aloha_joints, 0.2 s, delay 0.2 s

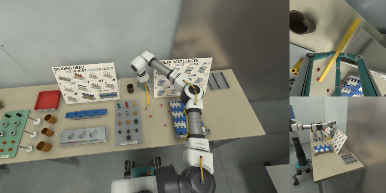R joints 91 17 -89 58 -101 98 -49, 658 -90 68, 0 -21 -98, -1 -98 21, 6, tips 0 -17 199, 4 4 199, -5 4 199. Torso joints 366. Base. Head -6 60. Camera 72 -11 994, 49 -5 -87, -10 -99 0
[1.585, 0.300, -1.561, 1.017, -1.756, 1.703, -0.858, 0.04, 0.000, -0.017, 0.199, 0.004, 0.004, 0.199, -0.005, 0.004, 0.199, 0.366, 0.000, 0.000, 0.000, -0.100, 1.050]

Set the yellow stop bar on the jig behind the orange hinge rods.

[1.584, 0.492, -1.527, 1.486, -1.691, 1.752, -0.583, 0.06, 0.000, 0.000, 0.193, -0.016, -0.009, 0.190, 0.014, -0.008, 0.189, 0.366, 0.000, 0.000, 0.000, -0.100, 1.050]
